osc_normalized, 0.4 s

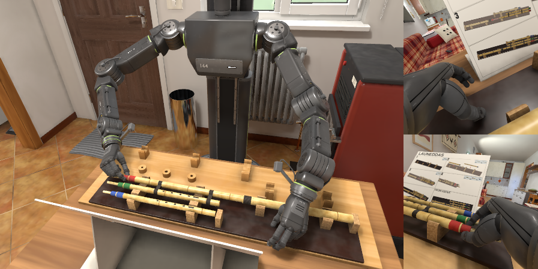R 625 -195 57, 32 63 -71, 91 -1 41, 4, tips 13 28 104, 13 51 105, 6 37 58, -8 33 52, -17 33 47. L 706 270 36, 11 -38 -92, -99 0 -12, 51, tips 13 -7 104, 20 -71 105, 5 -71 105, -8 -34 55, -18 -33 50. Base. Camera 1132 227 632, -78 -25 -57, -27 96 -4

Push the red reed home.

[-0.003, -0.017, 0.000, 0.000, 0.000, 0.000, 1.00, 0.000, 0.000, 0.000, 0.000, 0.000, 0.000, 0.000, 0.000, 0.000, -0.005, 0.005, -0.013, -0.004, 0.005, -0.010, 0.000, 0.000, 0.000, 0.000, 0.000, 0.000, -0.34, 0.000, 0.000, 0.000, 0.000, 0.000, 0.000, 0.000, 0.000, 0.000, 0.000, 0.000, 0.000, 0.000, 0.000, 0.000, 0.000, 0.000, 0.000]
